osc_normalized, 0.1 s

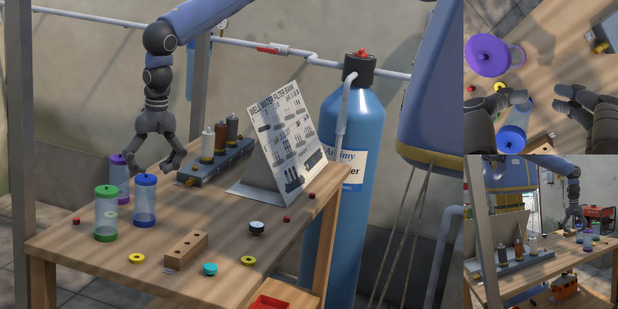R 812 -48 105, 0 0 -100, -66 -75 0, 40, tips 0 -32 158, 15 31 160, -15 31 160. Base. Camera -21 1427 798, 36 -87 -35, -91 -41 8

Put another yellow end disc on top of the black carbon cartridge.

[0.062, 0.128, -0.036, 0.001, 0.000, 0.093, 0.48, 0.000, 0.000, 0.000, 0.000, 0.000, 0.000, 0.000, 0.000, 0.000, 0.000, 0.000, 0.000]
